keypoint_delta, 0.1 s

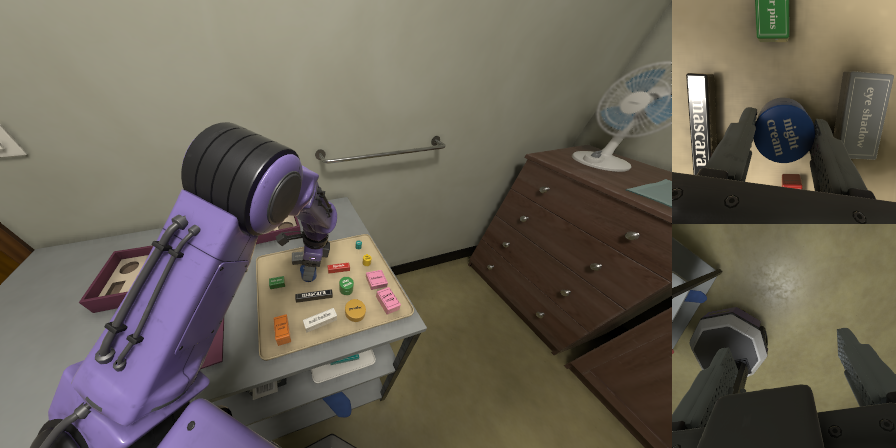R 605 293 127, 0 100 0, 92 0 -40, 94. L -85 553 438, -21 98 0, -3 0 100, 49. Base. Camera 597, 0 65 76, 100 0 0

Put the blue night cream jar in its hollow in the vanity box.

R500500500 L489459500500499495499499504 B500500500
